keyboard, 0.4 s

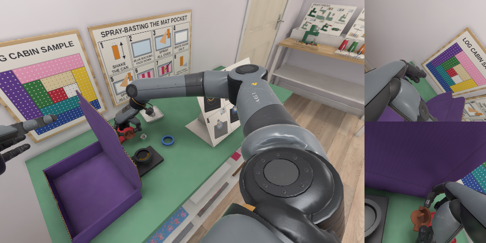R -227 515 505, 0 100 -1, -97 0 -24, 21, tips 16 21 108, 26 71 109, 6 45 63, -14 43 56. L -328 254 267, 19 32 93, 90 -43 -4, 96, tips 17 13 122, 29 -106 123, 6 -107 125, -18 -107 121. Base. Camera 603, 0 66 75, 100 0 0

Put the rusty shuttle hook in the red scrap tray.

R> a43 f21 w55 e15 x15 thumb 0 1 0
